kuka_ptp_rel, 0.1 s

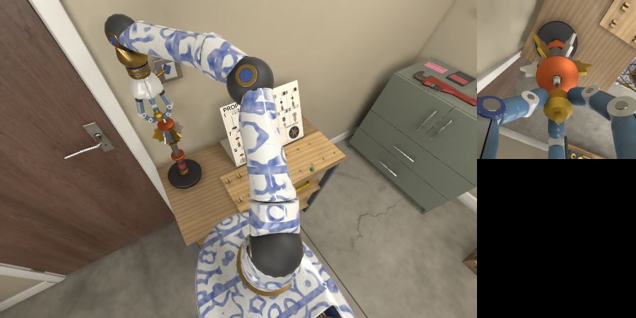R joints 25 52 75 69 -51 92 -140, 588 99 393, 0 -1 -100, -100 0 0, 24, tips 0 -18 146, 18 11 146, -18 10 146. Torso joints 593. Base. Head -29 54. Camera 4 116 867, 51 -28 -81, -48 -88 0

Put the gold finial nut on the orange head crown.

PTP_REL {A1 0.07, A2 0.17, A3 -0.15, A4 -0.14, A5 -0.11, A6 -0.09, A7 -0.27}
GRIP(9.1)
